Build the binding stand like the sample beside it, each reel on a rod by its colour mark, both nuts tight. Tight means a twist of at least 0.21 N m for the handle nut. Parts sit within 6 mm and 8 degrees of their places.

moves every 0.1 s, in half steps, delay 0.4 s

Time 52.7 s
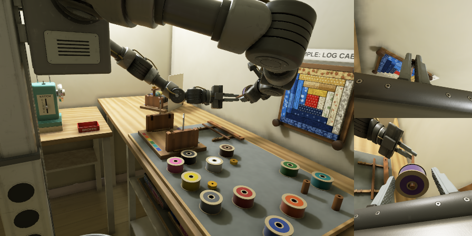C518 R572543472498534594570433526076e542496355 L574558513600500503499406534008e451528522

R476488422484506510500
R452500419473506513500
R433512427468508517500
R426518436466510518500 L499500503498500501500
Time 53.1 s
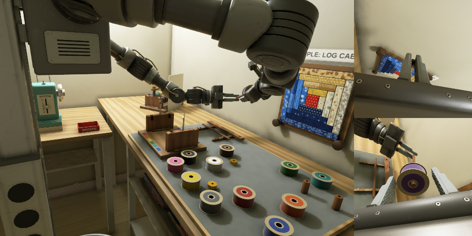C518 R572543469498535594571434527076e542495354 L574558513600500503499406534008e451528522

R421526442466510518500e490464463
R421528442467512515500
R419530443467512515500
R419532443467514515500
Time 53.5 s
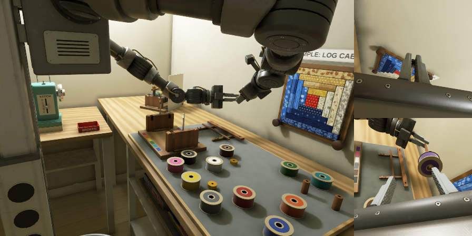C518 R560544452499554584579449534076e539486337 L574558513600500503499406534008e451528522

R419534447467514513500
R420538449467514513500
R420538451466516511500e512482523
R420540451466516511500
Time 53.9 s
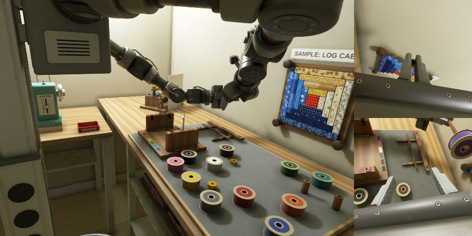C518 R546549442499570572586464536076e538482333 L574558513600500503499406534008e451528522

R420544451465516510500
R421548453465518510500
R423550454467518509500
R426554455467520507500
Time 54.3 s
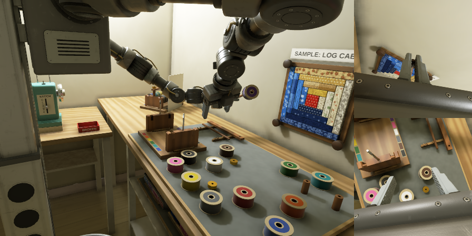C518 R530557431500584554593480532076e538480334 L574558513600500503499406534008e451528522

R428560457466520505500e524516610
R434564461466520505500e516524623
R444570466467520503500e509538621
R457572472469518502500e498548608
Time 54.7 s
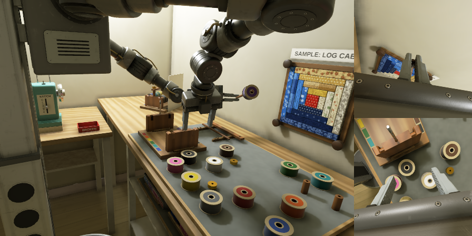C518 R514566421500594533597492523076e542480345 L574558513600500503499406534008e451528522

R472562480475514502500e493544578
R485546488484512501500e492530551
R494524496492506501500e496516525
R499508498
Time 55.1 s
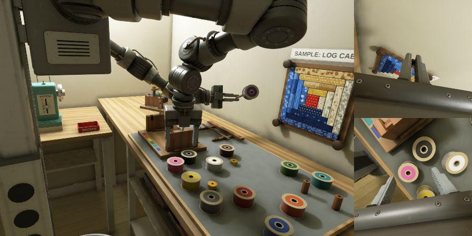C518 R501580413500599511599499511076e545485368 L574558513600500503499406534008e451528522

hold
hold
hold
R500526500
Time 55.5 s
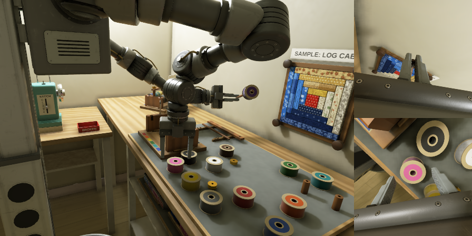C518 R499588411500600500600500504076e544492380 L574558513600500503499406534008e451528522

R500550500
R497556499
R500542500
R500524500
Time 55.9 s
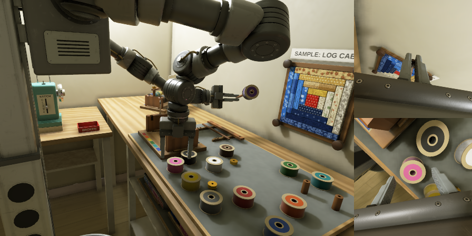C518 R499590411500600500600500504076e544493379 L574558513600500503499406534008e451528522

hold
hold
R500498500500500500470
R500500500
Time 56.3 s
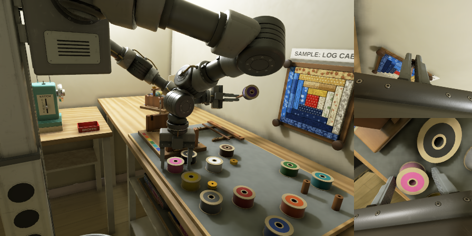C518 R499599411500600500600500504076e542501377 L574558513600500503499406534008e451528522

hold
hold
hold
hold
hold
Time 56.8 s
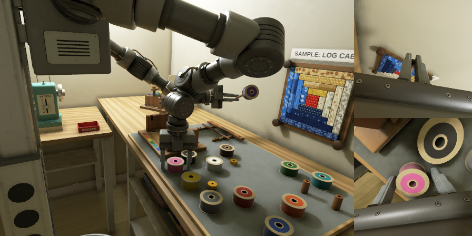C518 R499599411500600500600500504059e542501377 L574558513600500503499406534008e451528522

hold
R506470504506500500500
R516440509515500499500
R538420519525500500500
R560418528534502501500
R577418535540502501500e489444360
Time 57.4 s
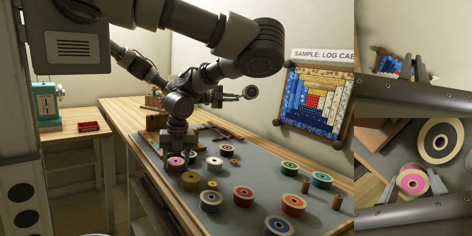C518 R499599411500600500600500504057e542501377 L574558513600500503499406534008e451528522

R583422540542500500500e478454366
R588426542542500499500
R589428544540500499500
R589432544540500501500
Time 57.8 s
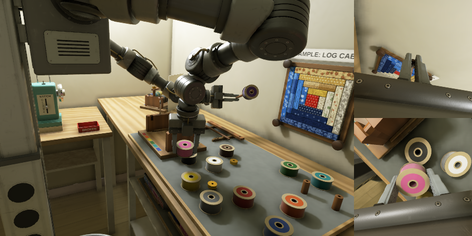C518 R510581416499597522600500503057e544488355 L574558513600500503499406534008e451528522

R589434544540500501500
R591434545540502501500
R589436546540502501500
R590436548540502499500e494498487
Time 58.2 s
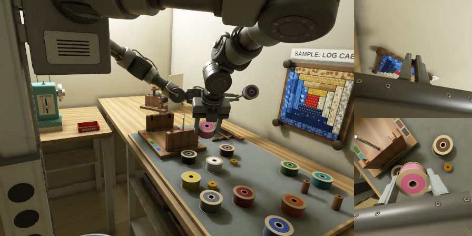C518 R526568424499589546600499504057e539483338 L574558513600500503499406534008e451528522

R591438552540500499500
R591440556540500499500
R589444557540500501500
R584450560539502502500
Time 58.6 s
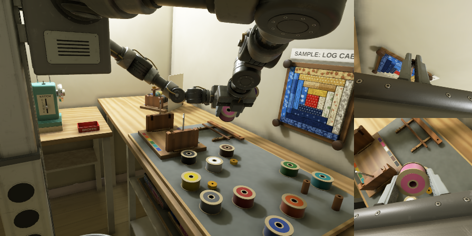C518 R544555433499573569600499503057e535483328 L574558513600500503499406534008e451528522

R576456563536502501500
R554472560530502501500
R529488549521500499500
R510500528511500501500
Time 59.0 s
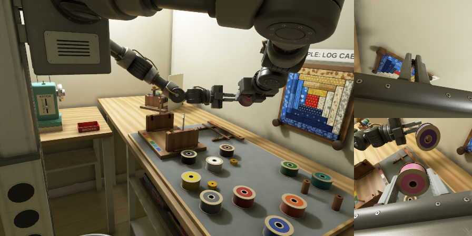C518 R565541446498548588600499503057e537486332 L574558513600500503499406534008e451528522

hold
hold
hold
hold
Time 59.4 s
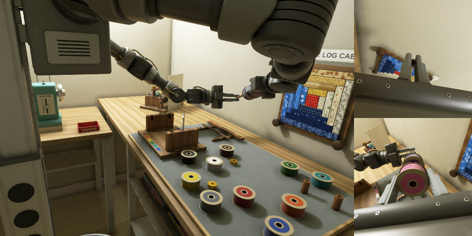C518 R573538456498534594600499503057e539492340 L574558513600500503499406534008e451528522

hold
R499506522
R499514540
R498514543
R501510527
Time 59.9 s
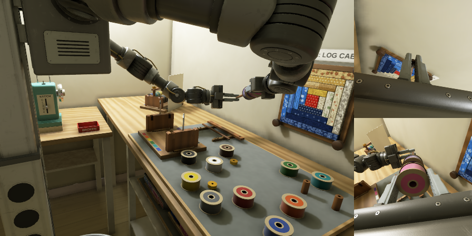C518 R573538456498533594600499502057e539492340 L574558513600500503499406534008e451528522

R499504511
hold
hold
hold
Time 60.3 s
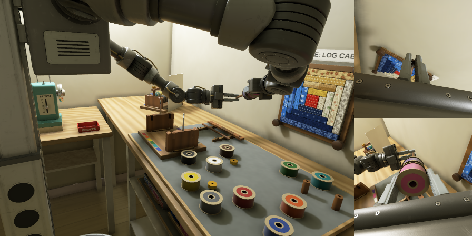C518 R572540462498533594600499503057e541494346 L574558513600500503499406534008e451528522

hold
R499506522
R499512540
R498514545
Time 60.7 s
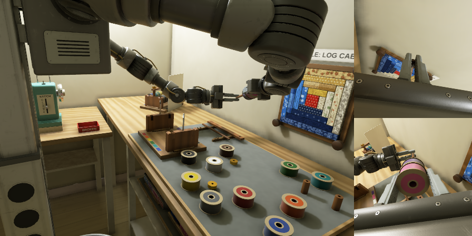C518 R572541464498533594600499502057e541495347 L574558513600500503499406534008e451528522

R501512534500500500519
R499506517
hold
hold
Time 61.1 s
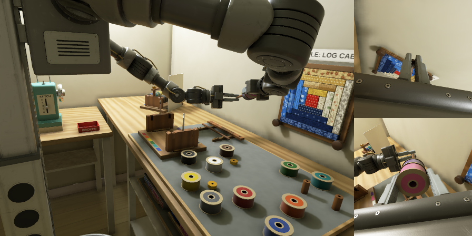C518 R572542467498533594600499502057e541496351 L574558513600500503499406534008e451528522

hold
hold
R499500503
hold
